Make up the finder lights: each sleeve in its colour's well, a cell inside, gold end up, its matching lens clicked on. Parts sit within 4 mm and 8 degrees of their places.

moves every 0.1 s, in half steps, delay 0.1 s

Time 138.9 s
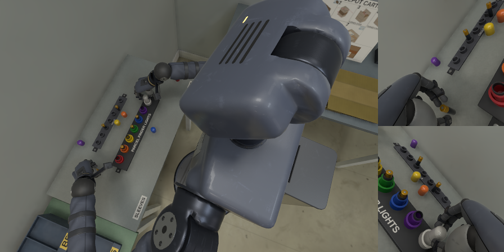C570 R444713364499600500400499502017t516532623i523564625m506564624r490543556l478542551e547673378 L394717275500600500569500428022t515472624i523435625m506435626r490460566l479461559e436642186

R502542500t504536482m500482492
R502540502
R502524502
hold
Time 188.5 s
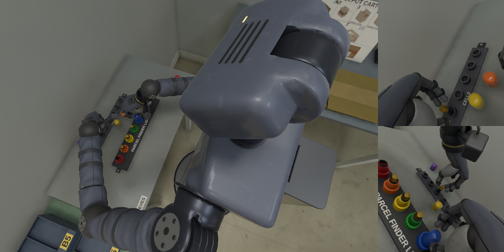C570 R435710339500600500400500492026t515526624i524567626m506568625r490540566l478540559e533680365 L394716329500600500556500417021t515471624i524435625m506435625r490460566l478461559e429656232

R502516500
R502512500
R502506500
R500504500
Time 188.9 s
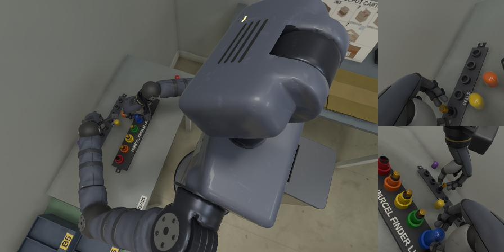C570 R435712339500600500400500492026t515526624i524567626m506568625r490540566l478540559e534681365 L394716329500600500556500417021t515471624i524435625m506435625r490460566l478461559e429656232

hold
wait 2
Rt500502500i500499500m500499500
Rt500506499i500497499m500497499r500500499
Rt500504500i500496500m500497500r500500501
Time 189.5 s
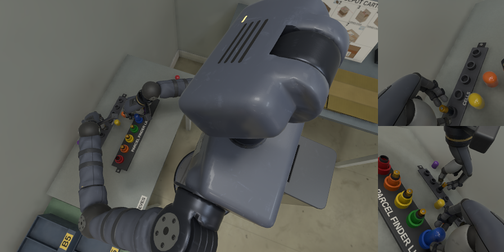C570 R435712339500600500400500492023t515528624i524566625m506567625r490540566l478540559e534681365 L394716329500600500556500417021t515471624i524435625m506435625r490460566l478461559e429656232

Rt500503500i500498500m500499500r500501500
Rt501508498i499496499m500497499r500500498l500500499
Rt501513496i499494498m500495498r500500497l501500497
Rt501513496r500500497
Rt501513496i499492498m500493498r500500497l501501498
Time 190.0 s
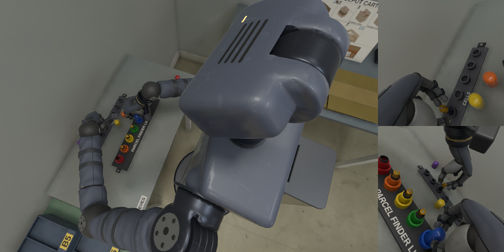C570 R435712339500600500400500492019t515531624i524565625m506565625r490540564l479540557e534681365 L394716329500600500556500417021t515471624i524435625m506435625r490460566l478461559e429656232

R500498500r500500497l500500498
R500494500r500500497l500500498
R500492500r500500497l500500498
R500490500
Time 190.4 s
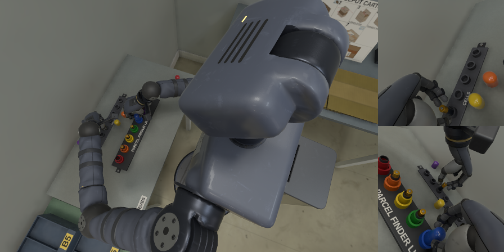C570 R435712339500600500400500492018t515531624i524564625m506565625r490540560l479540555e534680365 L394716329500600500556500417021t515471624i524435625m506435625r490460566l478461559e429656232

R500492500r500501497l500501498
hold
R500498500
Rr499501499l500501498
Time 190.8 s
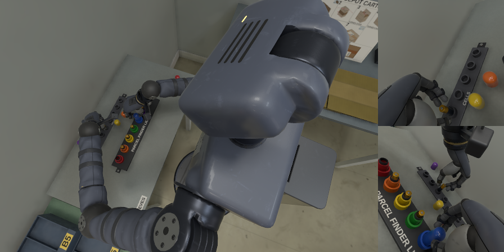C570 R435710339500600500400500492018t515531624i524564625m506565625r490541557l478541552e533680365 L394716329500600500556500417021t515471624i524435625m506435625r490460566l478461559e429656232

hold
Rt501511497i499493498m500494498r500501499 Lt500499500i500502500m500501500
R502506500t500505499i499497499m500497499l500500501 L500502500t500496500i500505500m500504500
R502514500t500499500i500501500m500501500r500499501 Li500505500
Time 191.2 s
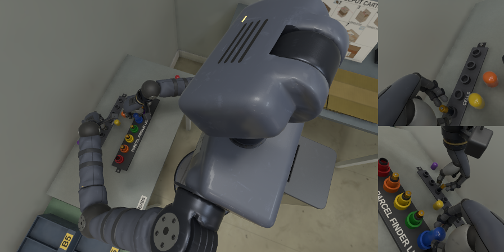C570 R435711339500600500400500492019t515531624i524564625m506565625r490542556l478542551e533680365 L394716329500600500556500417019t515470624i524437625m506436625r490460566l478461559e429656232

R500514500t500498500i500502500m500502500r500499501l500499501 L500502498t500496500i500505500m500504500
R500506500t500498500i500503500m500503500 Lt500497500i500505500m500504500
Rt500497500i500504500m500504500 Lt500497500i500506500m500504500
Rt500493500i500506500m500506500r500500502l501499502 Lt500497500i500506500m500505500
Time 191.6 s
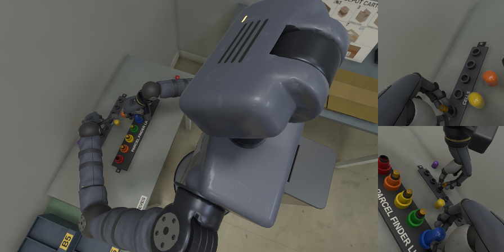C570 R435712339500600500400500492024t515528624i524567625m506567625r490541557l478541552e534681365 L394716328500600500556500417010t515466624i524442626m506441625r490460566l478461559e429656232

Rr500499504l501498503 Lt500496500i499506499m500505500
Rr500498504l501499505 Lt501497499i499502499m500501499
Rr500500506 Lt501491497i499503498m500502498r500500498l501500499
Rr500501504l500500503 Lt502486495i498505498m500504497r500500497l501500497
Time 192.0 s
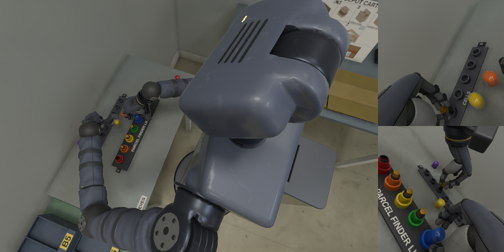C570 R435712339500600500400500492036t515522624i524572625m506572625r490539561l479539556e534681365 L394716328500600500556500417006t515466624i524445626m506443625r490460566l478461559e429656232

Rr500501503 Li498507497m500506497
Rr500500502l500500502 Li498508497r499500497l501500497
L500492500t501488496m499507497r499500497
L502480500r500500497l500500498
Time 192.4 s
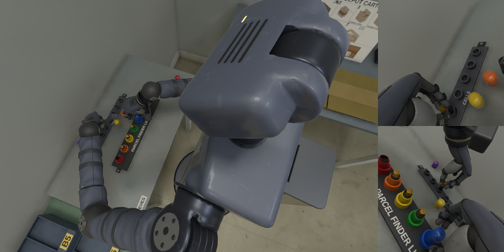C570 R435712339500600500400500492036t515522624i524572625m506573625r490540566l478539559e534681365 L394716328500600500556500417004t515464624i524445625m507443625r490460563l479460556e429656231

R500490500 L507466491r500500497l500500498
R500478500 L514456476
R498464498 L525454454500498500500i498506498r500499497l500499498
R491454497 L536460432500496500500e496486424
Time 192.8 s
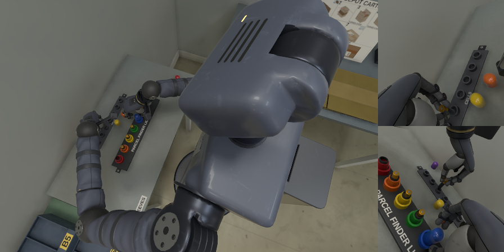C570 R435708339500600500400500492036t515522624i524572625m506573625r490540566l478539559e533680365 L397708323499600500557501417004t515464624i524446625m506443625r490460559l479460553e428654224

R471462496 L542468419500494498500
R446482494 L546474414500494498500i499507497r500499498l500499498
R424506493 L545478412500494498500
R410524492 L545480412500494498500
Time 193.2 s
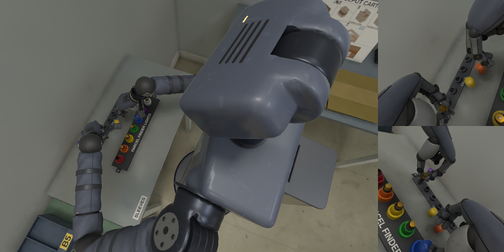C570 R424704338500600500400500492036t515522624i524572625m506573625r490540566l478539559e521678363 L407701305499600501560501420004t515464624i524446625m506443625r490458556l478459551e431652205

R414538491e431480488 L544486418500494498500t501488496i498506498r499499499
R426546491e441476499 L541496427
R449542496500502502500e461484496 L530506447498498500500
R476534500 L518514471
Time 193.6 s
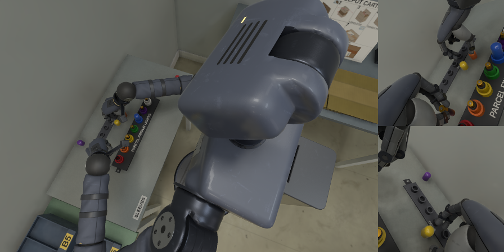C570 R410712335501600500400501492036t515522624i524572625m506573625r490540566l478539559e509674361 L415700291500600501562501422004t515464624i524446625m506443625r490458556l478459551e436648190

R492522501 L508514489
L504506497500500498500
hold
hold
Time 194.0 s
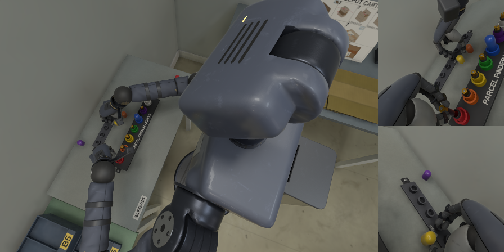C570 R407715336500600500400500493036t515522624i524572625m506573625r490540566l478539559e508674360 L417702288500600500563500422004t515464624i523446625m506443625r490458556l478459551e437648188

R500510500 L500508500
R500520500 L502516502
R500530498 L503518504
R500532500 L502518502
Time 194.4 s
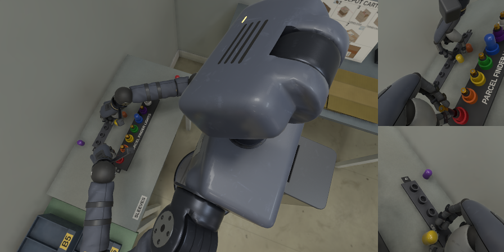C570 R407718335500600500400500493036t515522624i524572625m506573625r490540566l478539559e509675359 L417704289500600500563500422004t515464624i523446625m506443625r490458556l478459551e438649189

R500528500 L500522500
R500518500 L500528498
R502510500 L500526500
L500520500
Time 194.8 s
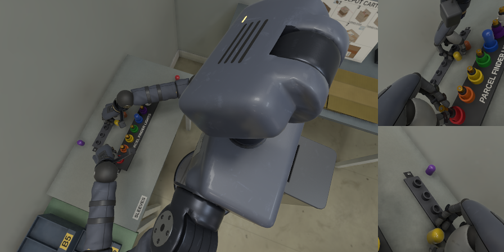C570 R407723335499600500400499493035t515522624i524572625m506571624r490540566l478539559e509675358 L417709289500600500563500422004t515464624i523446625m506443625r490458556l478459551e439651189

L500516500
Rm501502501 L498512500
Rm501503502 L498506500
hold
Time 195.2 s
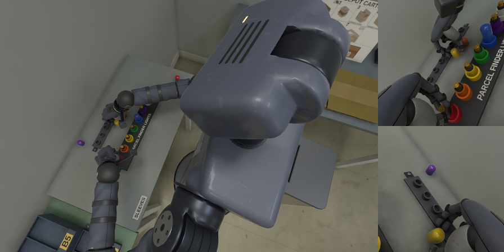C570 R407723335499600500400499493035t515522624i524572625m506571624r490540566l478539559e509676359 L417712289500600500563500422004t515464624i523446625m506443625r490458556l478459551e440652190

Rm500504502
hold
Rm500504502
Rm500505502
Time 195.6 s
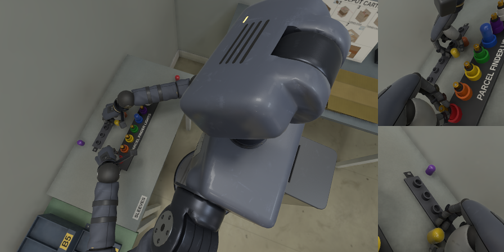C570 R407723335499600500400499493035t515522624i524572625m506571625r490540566l478539559e509676359 L417712289500600500563500422004t515464624i523446625m506443625r490458556l478459551e440652190

L498500502
hold
Rm500506502 Lt500488496i499506498r500499500
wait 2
R500504500t500501500i500499500m500501501
